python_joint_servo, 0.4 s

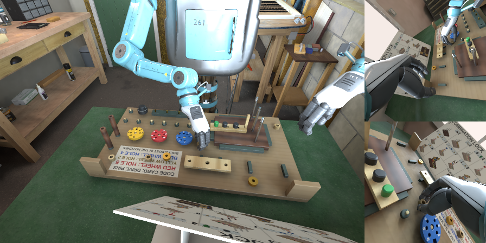R joints 47 18 -68 91 18 -62 44, 504 -5 834, 5 3 -100, 91 42 6, 13, tips 15 32 125, 24 59 125, 6 61 125. L joints 101 56 -110 85 118 -44 -40, 546 278 987, 0 0 -100, -57 82 0, 42, tips 15 -18 125, 24 -75 126, 6 -75 125. Torso joints 342. Base. Camera 925 5 1306, -74 -12 -66, -14 99 -3
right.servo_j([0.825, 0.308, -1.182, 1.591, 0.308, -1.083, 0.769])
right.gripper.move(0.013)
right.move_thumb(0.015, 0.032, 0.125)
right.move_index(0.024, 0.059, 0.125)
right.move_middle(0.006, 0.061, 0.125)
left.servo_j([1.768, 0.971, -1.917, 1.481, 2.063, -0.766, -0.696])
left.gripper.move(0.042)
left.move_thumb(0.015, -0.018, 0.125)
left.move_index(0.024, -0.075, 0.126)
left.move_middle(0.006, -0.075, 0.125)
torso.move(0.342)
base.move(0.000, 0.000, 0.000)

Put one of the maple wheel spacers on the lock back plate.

right.servo_j([0.837, 0.303, -1.174, 1.626, 0.314, -1.128, 0.772])
right.gripper.move(0.000)
right.move_thumb(0.016, 0.047, 0.120)
right.move_index(0.022, 0.051, 0.123)
right.move_middle(0.006, 0.055, 0.122)
left.servo_j([1.768, 0.971, -1.917, 1.482, 2.062, -0.766, -0.696])
left.move_middle(0.006, -0.075, 0.126)
